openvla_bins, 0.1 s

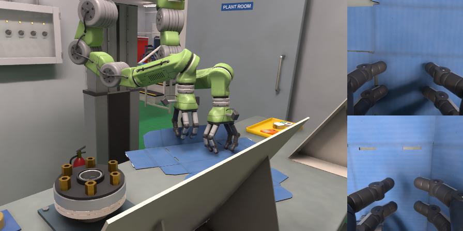R 40 67 980, -2 98 20, -41 -19 89, 25, tips 18 -21 146, 18 20 146, -18 20 146, -18 -19 146. L 170 116 974, 3 99 11, -91 7 -40, 50, tips 18 33 147, 18 -32 146, -18 -32 146, -18 32 146. Base. Camera 1269, 5 -96 -27

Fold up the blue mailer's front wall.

125 127 134 134 127 130 31 128 130 127 128 123 126 128 122 126 128 134 126 128 128 128 128 128 128 101 128 128 128 128 128 128 128 127 128 128 129 128 128 128 128
